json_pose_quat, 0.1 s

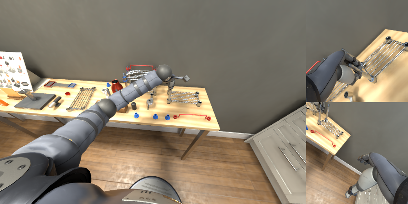R 330 -449 322, 0 0 -100, 99 14 0, 96, tips 15 -12 123, 21 106 124, 4 106 125, -13 107 122, -28 104 102. L 662 29 142, 11 -6 -99, -99 12 -12, 2, tips 15 -36 124, 24 -55 126, 6 -53 125, -10 -43 56, -22 -42 50. Camera 127 19 576, 66 16 -74, 24 -97 0
{"right": {"position": [0.330, -0.449, 0.322], "rotation": [0.000, 0.655, 0.756, 0.002], "gripper": 0.096, "thumb": [0.015, -0.012, 0.123], "index": [0.021, 0.106, 0.124], "middle": [0.004, 0.106, 0.125], "ring": [-0.013, 0.107, 0.122], "little": [-0.028, 0.104, 0.102]}, "left": {"position": [0.662, 0.029, 0.142], "rotation": [0.024, -0.660, 0.748, -0.058], "gripper": 0.002, "thumb": [0.015, -0.036, 0.124], "index": [0.024, -0.055, 0.126], "middle": [0.006, -0.053, 0.125], "ring": [-0.010, -0.043, 0.056], "little": [-0.022, -0.042, 0.050]}}

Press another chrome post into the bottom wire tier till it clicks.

{"right": {"position": [0.330, -0.449, 0.321]}, "left": {"position": [0.662, 0.029, 0.125], "rotation": [0.023, -0.661, 0.748, -0.055], "gripper": 0.000, "thumb": [0.018, -0.048, 0.120], "index": [0.021, -0.045, 0.122], "middle": [0.006, -0.050, 0.124]}}
